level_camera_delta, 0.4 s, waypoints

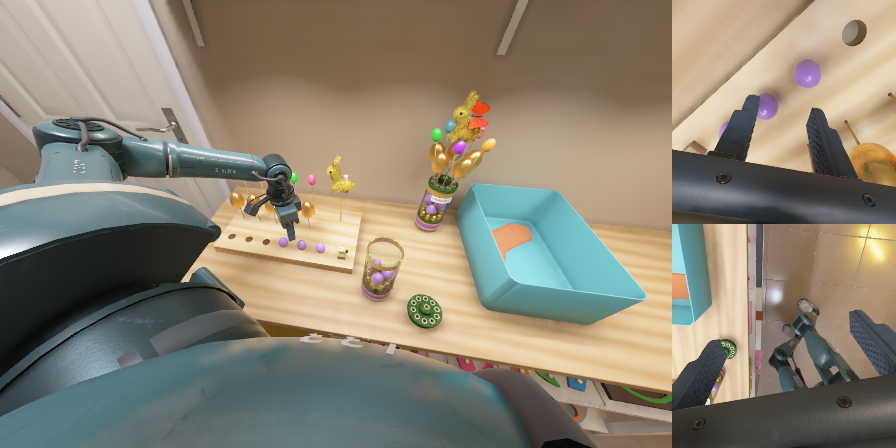R 530 122 -5, 0 100 -1, 15 -1 -99, 110. L -141 497 454, -1 100 0, -44 0 90, 43. Base. Head 37 46. Camera 606, 0 72 70, 100 0 0

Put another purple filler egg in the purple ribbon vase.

R500500501 L476520512500500500500 B500500500
